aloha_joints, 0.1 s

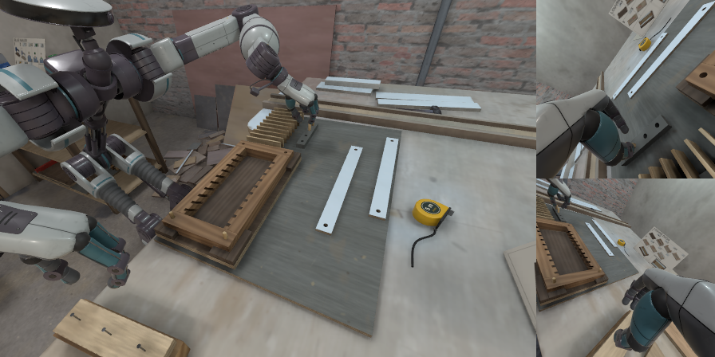R joints 129 85 -74 113 99 -69 -3, 656 -438 184, 0 0 -100, 86 51 0, 53, tips 21 21 153, 30 94 155, 6 95 155. L joints 149 60 -110 122 54 -80 60, 737 310 92, 4 34 -94, -100 -1 -5, 8, tips 21 -38 153, 24 -79 155, 9 -54 93. Torso joints 257. Base. Camera 1013 -480 525, -38 66 -65, 89 44 -8
[2.594, 1.055, -1.924, 2.127, 0.938, -1.399, 1.046, 0.07, 0.021, -0.038, 0.153, 0.024, -0.079, 0.155, 0.009, -0.054, 0.093, 2.253, 1.487, -1.288, 1.966, 1.722, -1.209, -0.044, 0.44, 0.021, 0.021, 0.153, 0.030, 0.094, 0.155, 0.006, 0.095, 0.155, 0.257, 0.000, 0.000, 0.000]

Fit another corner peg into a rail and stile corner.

[2.594, 1.096, -1.930, 2.101, 0.929, -1.362, 0.994, 0.07, 0.021, -0.037, 0.153, 0.023, -0.079, 0.155, 0.009, -0.054, 0.092, 2.252, 1.487, -1.289, 1.965, 1.722, -1.208, -0.045, 0.45, 0.021, 0.021, 0.153, 0.030, 0.094, 0.155, 0.006, 0.095, 0.155, 0.257, 0.000, 0.000, 0.000]
